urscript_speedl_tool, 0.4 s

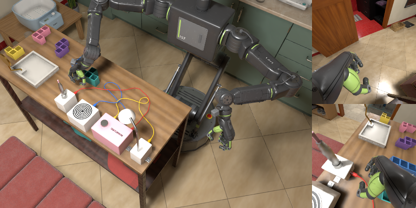R -382 1191 923, -2 89 -46, -82 25 51, 21, tips 17 22 106, 17 72 108, 7 43 73, -10 40 65, -21 38 58. L 292 1125 550, -43 87 -24, -72 -17 67, 21, tips 17 -22 106, 17 -72 107, 7 -43 75, -10 -40 66, -22 -39 59. Base. Camera 1277, 2 83 56, 100 -3 0

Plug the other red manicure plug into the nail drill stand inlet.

speedl(in_tool([-0.067, -0.059, -0.083, 0.21, -0.10, -0.62]), a=5) # right
rq_move(199) # right
set_thumb([0.000, 0.000, 0.000]) # right
set_index([0.000, 0.000, 0.000]) # right
set_middle([0.000, 0.000, 0.000]) # right
set_ring([0.000, 0.000, 0.000]) # right
set_little([0.000, 0.000, 0.000]) # right
speedl(in_tool([0.000, 0.001, 0.000, 0.00, 0.00, 0.00]), a=5) # left
rq_move(200) # left
set_thumb([0.000, 0.000, 0.000]) # left
set_index([0.000, 0.000, 0.000]) # left
set_middle([0.000, 0.000, 0.000]) # left
set_ring([0.000, 0.000, 0.000]) # left
set_little([0.000, 0.000, 0.000]) # left
set_base([0.000, 0.000, 0.000])
